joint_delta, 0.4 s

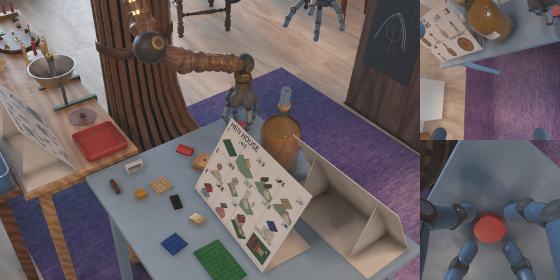R joints 37 44 -116 86 41 -69 99, 494 -45 23, 0 -1 -100, 88 -48 0, 56, tips 0 -38 179, 37 0 179, 0 38 179, -38 0 179. L joints 43 13 -20 107 61 -108 15, 625 255 382, 27 -74 -61, -96 -26 -11, 195, tips 0 110 179, 110 0 179, 0 -110 179, -110 0 179. Torso joints 557. Base. Camera 1307 -1379 1257, -45 61 -65, 81 59 0

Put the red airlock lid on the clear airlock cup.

R495500497489501511501498t500503500i497500500m500498500r502500500 L500500500499500500500500 B500500500
